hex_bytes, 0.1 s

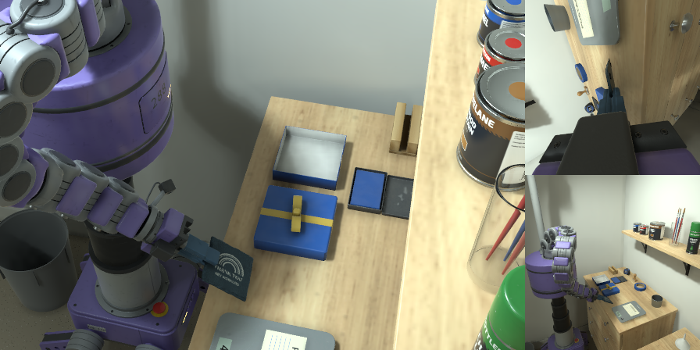R -100 1138 779, 80 58 -14, -58 81 9, 4. Camera 1212, 0 76 66, 100 0 0

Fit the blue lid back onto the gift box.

7A670984C7E480B801FF0
